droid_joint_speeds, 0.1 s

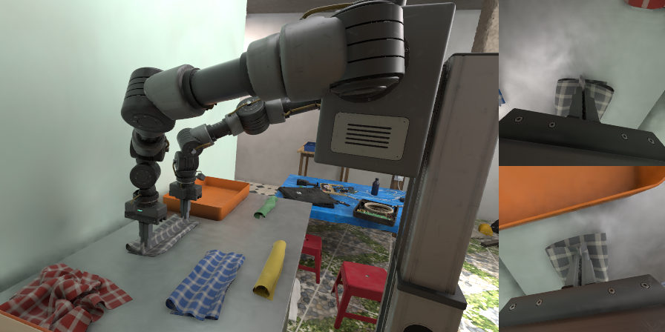R joints 75 -13 -134 28 -55 25 47, 625 -71 39, 0 -1 -100, -99 -14 0, 2. L joints 78 7 -120 57 -57 6 64, 593 148 40, 1 0 -100, 99 14 1, 2. Torso joints 835. Base. Camera 34 686 452, 40 -89 -21, -90 -43 8

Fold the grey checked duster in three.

[-0.05, -0.02, -0.04, -0.06, 0.03, 0.02, 0.00, 1.00, -0.04, -0.02, -0.01, -0.07, 0.03, 0.01, -0.03, 1.00, 0.000, 0.000, 0.000, 0.00]
